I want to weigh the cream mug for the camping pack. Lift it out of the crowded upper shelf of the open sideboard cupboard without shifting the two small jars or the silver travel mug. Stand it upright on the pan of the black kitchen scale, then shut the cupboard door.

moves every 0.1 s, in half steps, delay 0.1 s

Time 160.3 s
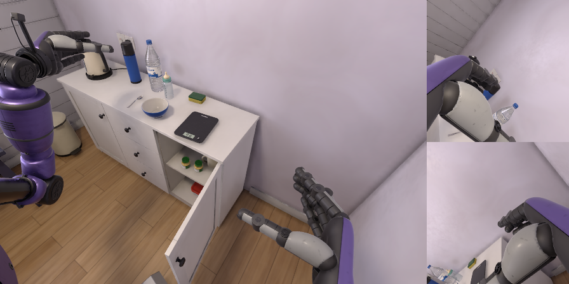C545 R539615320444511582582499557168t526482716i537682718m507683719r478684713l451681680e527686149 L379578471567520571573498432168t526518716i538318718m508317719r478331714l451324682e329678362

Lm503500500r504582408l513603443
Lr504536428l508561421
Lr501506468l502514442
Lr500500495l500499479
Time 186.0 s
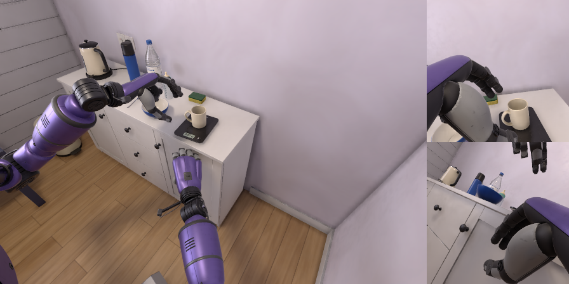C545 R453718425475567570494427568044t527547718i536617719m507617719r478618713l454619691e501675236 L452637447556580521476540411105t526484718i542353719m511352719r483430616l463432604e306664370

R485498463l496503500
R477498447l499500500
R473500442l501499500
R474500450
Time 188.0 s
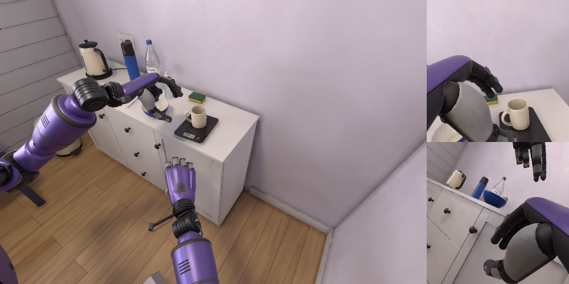C545 R447718410475567569493427568044t527547718i536617719m507617719r478618713l452622691e502683221 L452637447556580521476540411105t526484718i542353719m511352719r483430616l463432604e306664370

done
